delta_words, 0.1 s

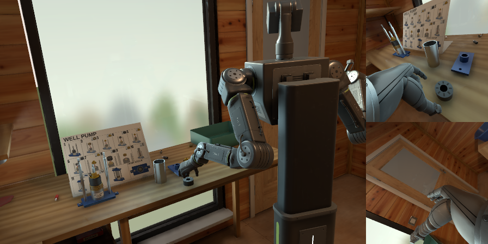R 746 195 1547, -78 -12 61, 59 16 79, 81, tips 13 -10 103, 18 89 104, 3 90 105, -11 90 102, -24 88 86. L -20 587 1225, 5 90 44, 99 0 -12, 45, tips 13 0 104, 13 -78 105, 6 -36 62, -8 -34 55, -18 -33 50. Base. Camera 656, -2 26 97, 100 8 0

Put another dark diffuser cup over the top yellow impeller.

R right 0 tipaway 0 L right 1 down 3 away 1 tipaway 0 close 1t500500500i500500500m500500500r500500500l501500499 B500500500
